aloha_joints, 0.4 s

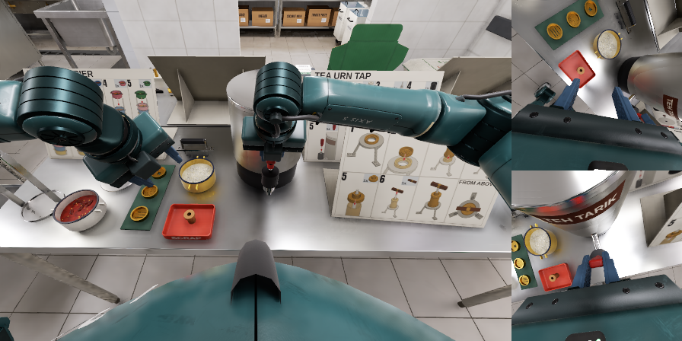R joints 83 22 -82 110 -117 97 88, 457 -35 223, 38 -3 -92, -7 -100 0, 21. L joints 102 59 -95 138 73 -81 -57, 390 183 252, 42 -5 -90, 60 -73 32, 60. Torso joints 414. Base. Head 0 48. Camera 108 0 560, 67 0 -74, 0 -100 0
[1.776, 1.029, -1.662, 2.409, 1.282, -1.417, -0.991, 0.55, 1.454, 0.381, -1.430, 1.918, -2.038, 1.699, 1.540, 0.19, 0.414, 0.000, 0.000, 0.000, 0.000, 0.838]

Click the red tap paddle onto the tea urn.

[1.774, 1.028, -1.663, 2.405, 1.281, -1.415, -0.993, 0.55, 1.444, 0.383, -1.466, 1.912, -2.058, 1.664, 1.547, 0.09, 0.414, 0.000, 0.000, 0.000, 0.001, 0.837]
